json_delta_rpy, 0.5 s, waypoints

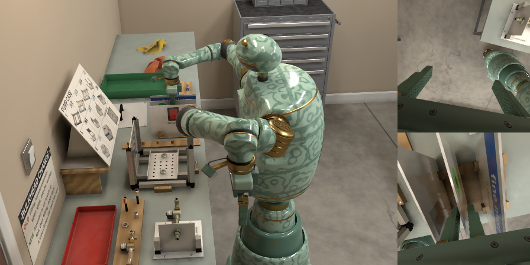R 413 -454 140, 1 -3 -100, -2 -100 3, 16. L 228 579 386, 0 0 -100, 0 -100 0, 110. Base. Camera 361 1513 1187, -3 -85 -52, -100 5 -3

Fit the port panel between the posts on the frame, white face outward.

{"right": {"position": {"x": 0.3, "y": 1.1, "z": 22.6}, "rotation": {"roll": 0.0, "pitch": -0.1, "yaw": 0.0}, "grip": 0.00}, "left": {"position": {"x": -0.5, "y": 0.4, "z": 0.3}, "rotation": {"roll": 0.0, "pitch": -0.1, "yaw": 0.0}}, "base": {"forward": 0.0, "left": 0.2, "turn_left": 0.0}}
